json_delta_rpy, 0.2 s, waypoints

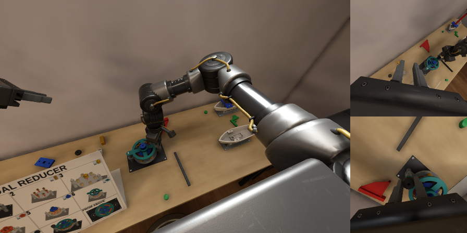R 494 -77 111, 0 0 -100, -79 61 0, 29. L 599 251 416, 41 -49 -77, -77 -64 0, 23. Base. Camera 124 -28 715, 62 -23 -75, -35 -94 0

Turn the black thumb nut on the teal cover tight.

{"right": {"position": {"x": 0.7, "y": 0.9, "z": 0.9}, "rotation": {"roll": 0.2, "pitch": 0.0, "yaw": -29.4}, "grip": 0.00}, "left": {"position": {"x": -0.7, "y": 0.6, "z": -0.9}}}
